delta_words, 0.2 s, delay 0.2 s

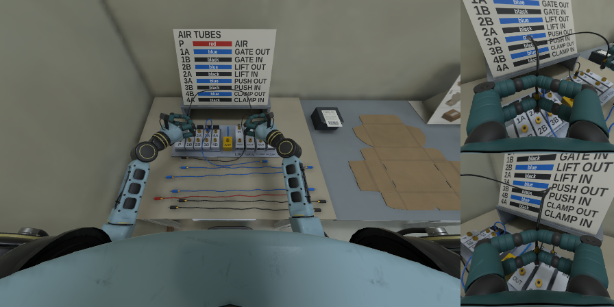R 86 494 450, -51 23 83, 85 0 52, 0, tips 19 -6 108, 19 6 108, -19 9 110, -19 -9 110. L -165 477 431, 50 22 84, 86 0 -51, 0, tips 19 4 109, 19 -7 111, -19 -9 109, -19 9 109. Base. Head 0 60. Camera 680, 0 87 50, 100 0 0

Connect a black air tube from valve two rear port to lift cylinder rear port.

R left 36 down 33 away 44 tipaway 10 cw 16 tipleft 4t500511490i500485486m500482483r500517484 L right 5 down 39 away 36 tipaway 9 ccw 17 tipright 3t500487489i500520481m500516486r500484486 B500500500 E499500
